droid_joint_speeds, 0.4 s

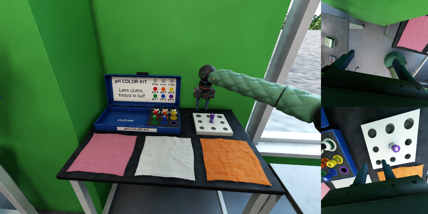R joints 88 32 -86 76 -93 92 -137, 943 -176 942, 0 0 -100, 1 -100 0, 41. L joints 159 87 -137 104 98 -110 18, 581 678 1160, 0 0 -100, 0 -100 0, 110. Torso joints 603. Base. Camera 152 11 1388, 86 6 -50, 8 -100 0

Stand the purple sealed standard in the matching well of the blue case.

[-0.07, 0.14, -0.01, -0.11, -0.04, -0.07, -0.25, 0.63, 0.00, 0.00, 0.00, 0.00, 0.00, 0.00, 0.00, 0.00, 0.000, 0.000, 0.000, 0.000]
